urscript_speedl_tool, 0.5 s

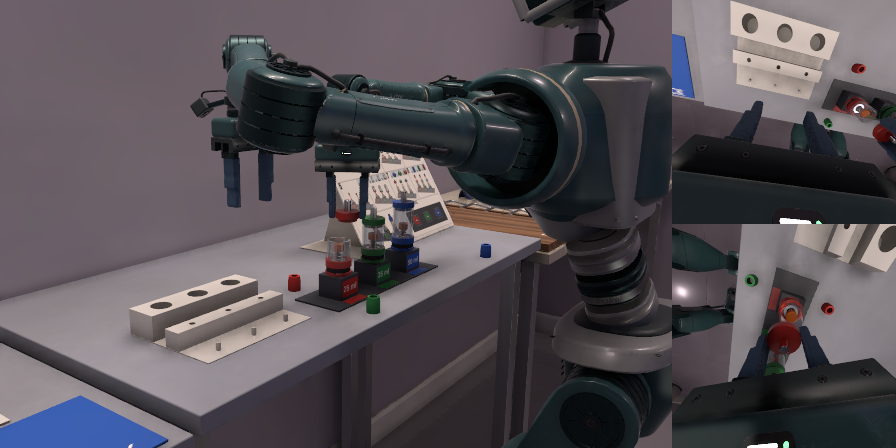R 22 245 1184, 0 100 1, -99 0 12, 43. L -132 189 1023, 0 100 0, 61 0 79, 57. Base. Camera 406, 0 22 98, 100 0 0

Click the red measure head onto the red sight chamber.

speedl(in_tool([0.013, 0.021, 0.032, 0.00, 0.00, 0.00]), a=5) # right
rq_move(178) # right
speedl(in_tool([0.000, 0.000, 0.000, 0.00, 0.00, 0.00]), a=5) # left
rq_move(122) # left
set_base([0.000, 0.000, 0.000])
